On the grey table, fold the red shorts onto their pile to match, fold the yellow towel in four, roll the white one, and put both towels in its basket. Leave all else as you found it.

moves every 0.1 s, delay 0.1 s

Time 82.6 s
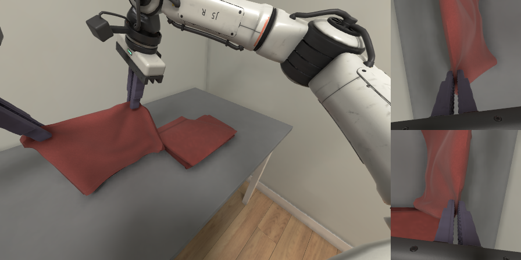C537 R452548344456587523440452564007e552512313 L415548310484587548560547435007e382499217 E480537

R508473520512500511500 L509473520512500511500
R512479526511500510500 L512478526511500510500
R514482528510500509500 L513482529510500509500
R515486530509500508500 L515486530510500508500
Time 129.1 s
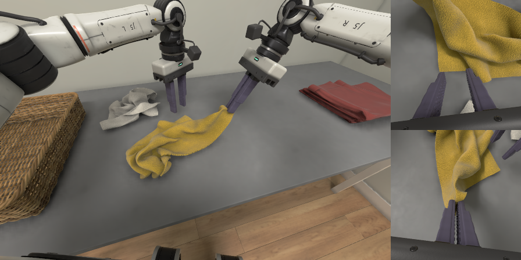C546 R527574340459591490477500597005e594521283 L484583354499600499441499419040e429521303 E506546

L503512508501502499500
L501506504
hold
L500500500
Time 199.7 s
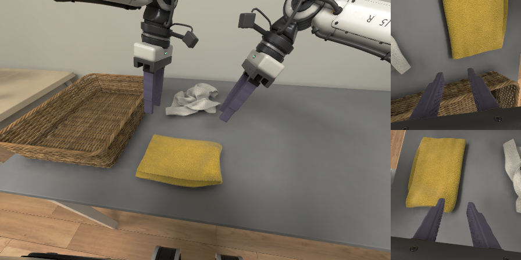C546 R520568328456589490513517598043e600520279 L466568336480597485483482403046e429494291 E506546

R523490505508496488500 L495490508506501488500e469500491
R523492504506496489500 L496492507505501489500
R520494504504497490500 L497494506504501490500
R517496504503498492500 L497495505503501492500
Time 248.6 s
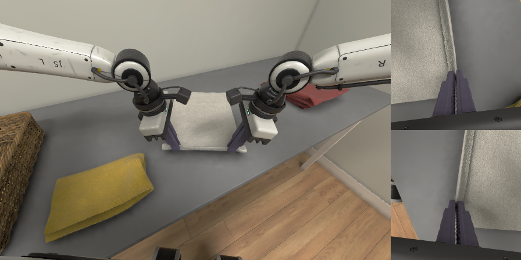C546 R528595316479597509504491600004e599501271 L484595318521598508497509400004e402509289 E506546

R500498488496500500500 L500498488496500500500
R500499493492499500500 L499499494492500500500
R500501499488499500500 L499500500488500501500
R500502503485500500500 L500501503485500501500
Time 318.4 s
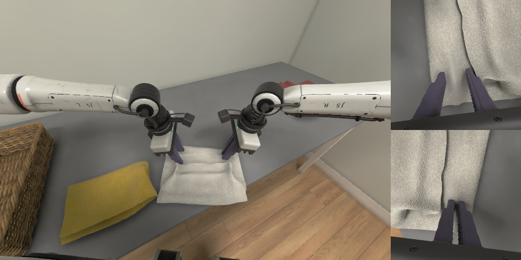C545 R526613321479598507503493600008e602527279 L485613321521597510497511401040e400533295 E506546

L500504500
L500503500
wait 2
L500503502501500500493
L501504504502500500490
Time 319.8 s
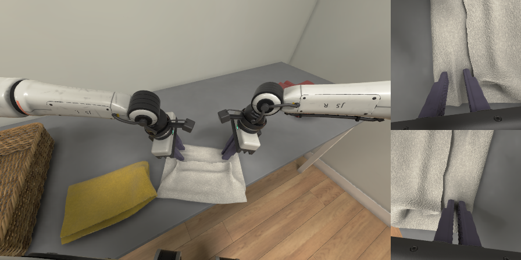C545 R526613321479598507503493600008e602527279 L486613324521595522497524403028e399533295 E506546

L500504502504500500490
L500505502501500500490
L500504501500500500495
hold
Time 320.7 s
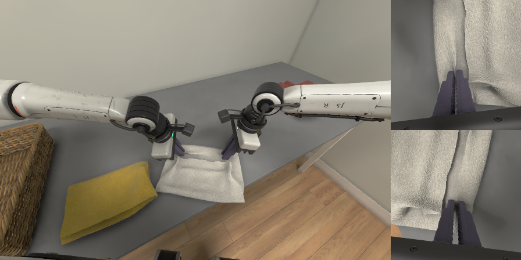C545 R526613321479598507503493600008e602527279 L486613325521594528497529404004e399533295 E506546

L500491502497500500530
L500488504494500500500
L501488506491500501525
L501494509489500501500
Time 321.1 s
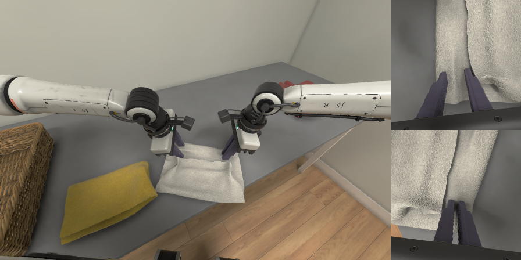C545 R526613321479598507503493600008e602527279 L486610326521595524497525403034e399531295 E506546

L501501511489500500500e509499505
L500508508492500500500
L500511504496500500500
R501503500500500500500 L500512501
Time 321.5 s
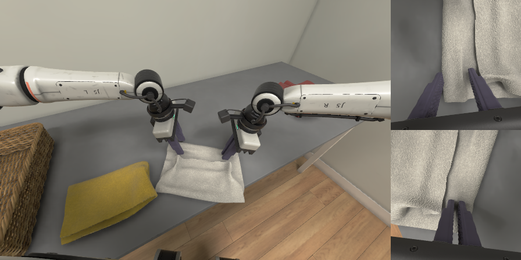C546 R526613321479598507503493600008e602527279 L486609330520597509497510401049e403531297 E506546

L500511500
L500508500
L500506500
hold
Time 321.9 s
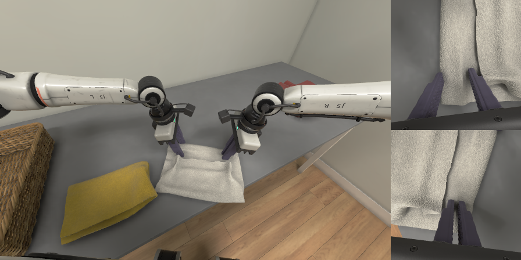C545 R526613321479597508503493600008e603527279 L486614330521598508497509400049e404533297 E506546

hold
L500503500
L501501500500500500503
L501499501
L501497501499500500513
L501497503498500499500
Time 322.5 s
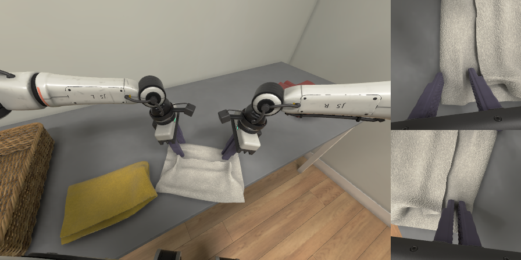C545 R526613321479597508503493600008e603527279 L486613330521598507497508400049e404533297 E506546

L501499506497500499504
L500502505497500500500
L500503503497500500500
L500504502498500500500
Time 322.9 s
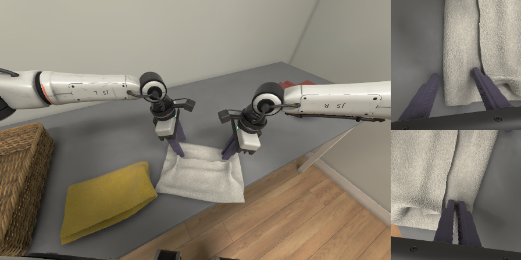C546 R526613321479597507503493600008e603527279 L486613332521598503497504400066e405534298 E506546

L500505501
L500504500
L500504500
hold
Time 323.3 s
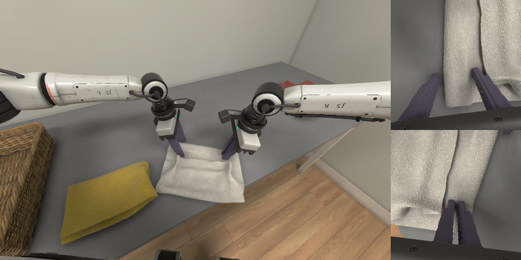C545 R526613321479597508503493600008e603527279 L486614332521598501497502400066e406535299 E506546

hold
L499503498500500501491
L499503496500500501481
L499503495
L499503495500499500471
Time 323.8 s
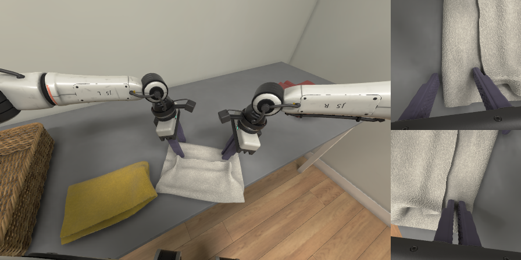C545 R526613321479597508503493600008e603527279 L486614330521598501497502400051e405535298 E506546

L499502496
L499502496500500500490
L499502495
L499503495501500500490
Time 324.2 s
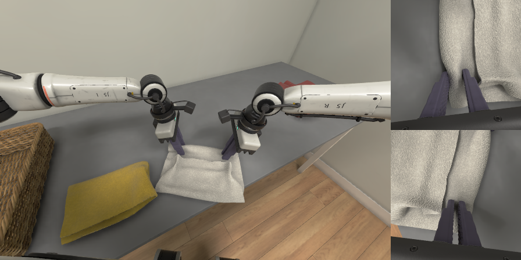C545 R526613321479597508503493600008e603527279 L486614329521598501497502400027e405534298 E506546

L499503495502500500500
L499503496501500501491
L499503495501500501500
L499503495501500500500
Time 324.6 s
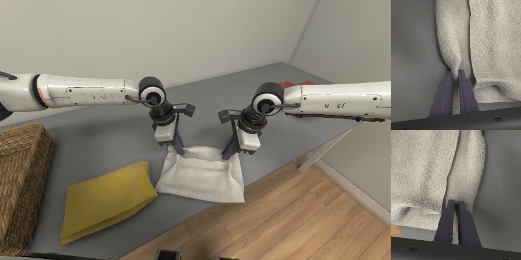C545 R526613321479597508503493600008e603527279 L486614327521598503497504400011e404534297 E506546

hold
hold
hold
R501497502 L499498500
R501491503 L499493500500500501500
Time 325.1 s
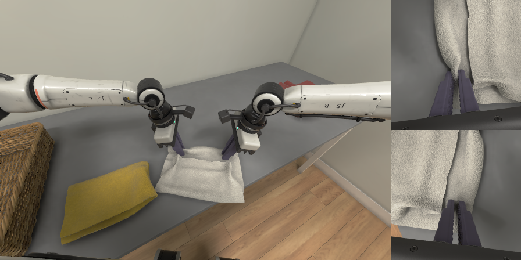C545 R526613321479597508503493600008e603527279 L486614326521598504497505400011e403534297 E506546

R500484505 L500487502501500500500
R500477507 L500482504
R500472509 L500477506502500500500
R500470511500500499500 L500474508e500484498
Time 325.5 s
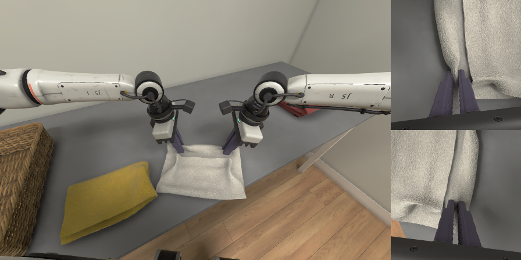C546 R527605324479598507503493600008e602523278 L486607327521598505497506400010e402530296 E506546

R500468512501500499500 L500472508503500501500
R500469513503500500500 L500472510504500501500
R501469514504500500500 L501471512505500500500
R501469514505500500500 L501471514505501500500
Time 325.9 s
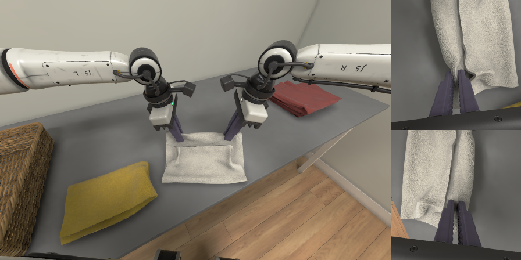C546 R527592329480597510503491600008e601519278 L486596331520597509497510401010e403525296 E506546

R500469515506500500500 L500471515506501500500
R501470516507500499500e497485496 L500471515506500500500
R501470517507500499500e495485497 L501470516506500500500
R500471518506500500500e495488498 L501471516507500500500
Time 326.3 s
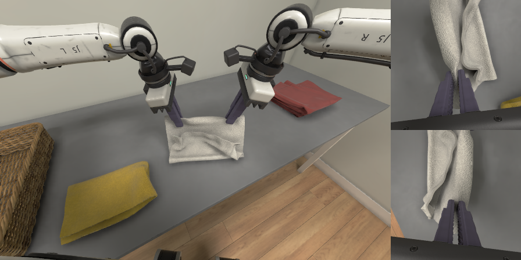C546 R527578335480596518503482598008e600513277 L486583337521596517497518402010e403520295 E506546

R500471519507500500500 L501472518507500499500
R501471520507500499500 L500472519507500500500
R501472521507500499500 L500472520507500500500
R501473521508500500500 L501472520508500500500
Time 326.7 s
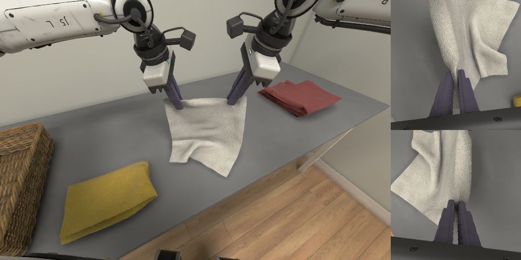C546 R527565344481594527503473596008e597508276 L486570345521594526497528404010e405515294 E506546

R501474520508500500500 L501474520508500500500
R500476519507500500500 L500477519507500500500
R500480517506500500500 L500480517506500500500
R501483515506500500500 L500483514506500500500
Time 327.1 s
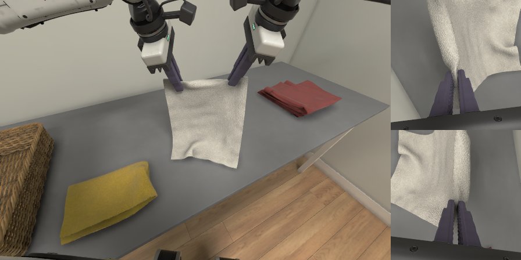C546 R527552353481590538503462592008e594505277 L487558354521590537497539408010e408511294 E506546

R501487511505500500500 L501487511505500499500
R500492508 L500491508503500499500
R500496505502501500500 L500495504
hold
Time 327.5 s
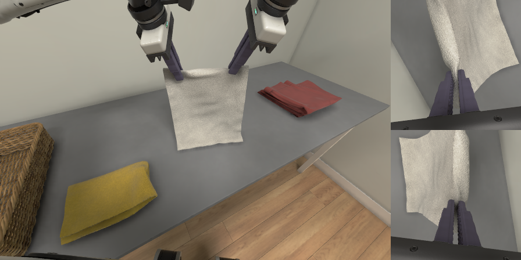C546 R527548358481588543502457590008e592504277 L487553358522588542497543410010e408510294 E506546

hold
R500500500500500500500
hold
hold
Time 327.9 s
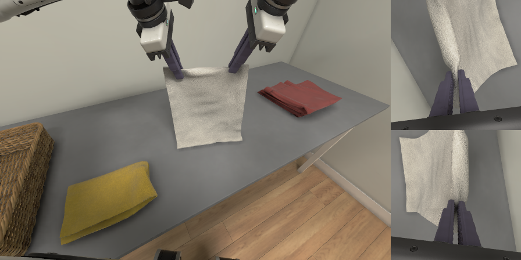C546 R528547358481588544503456590008e593504277 L487552359522588542497544410010e409509294 E506546

hold
hold
hold
hold
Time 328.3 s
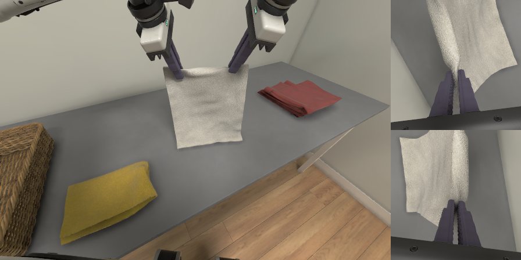C546 R528547358481588543503456590008e592504277 L487552359522588542497544410010e409509294 E506546

hold
hold
hold
hold
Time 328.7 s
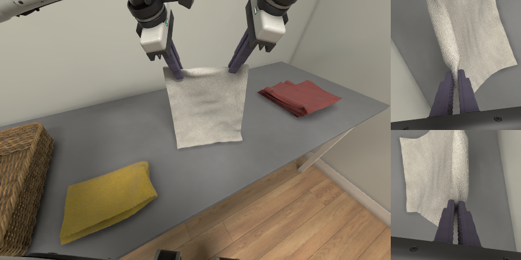C546 R528547358481588543503456590008e592504277 L487552359522588542497544410010e409510294 E506546

hold
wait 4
R500496501501500500500 L500495502502500500500
R500491504502500500500 L500490505503499500500e501493497
R500486507504500500500 L500486507504499500500
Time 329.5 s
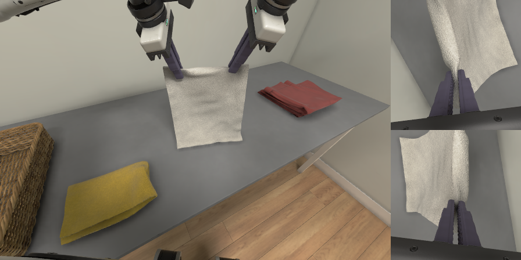C546 R528547358481588544503456590008e592503276 L487552359522588543497544410010e409509293 E506546

R500483509505499499500 L500483510505500500500
R500480513506499499500 L500480514507500500500
R500480517508500500500 L500479518508500500500
R500483521509500500500 L501482521509500500500
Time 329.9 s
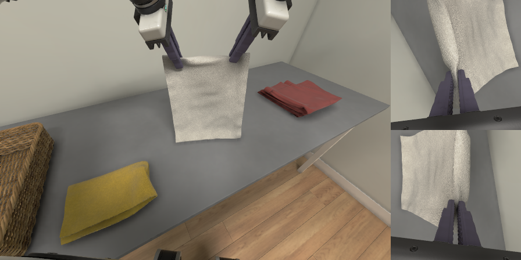C546 R528540362481585549502450587007e591502276 L487544364522584549498551414010e410506293 E506546

R501487524510500500500e495497501 L501485524510500499500
R501490525510500500500e496498501 L501489525510500499500
R500492523509500500500 L501492524509500500500
R501495520507500500500 L501494521507500500500
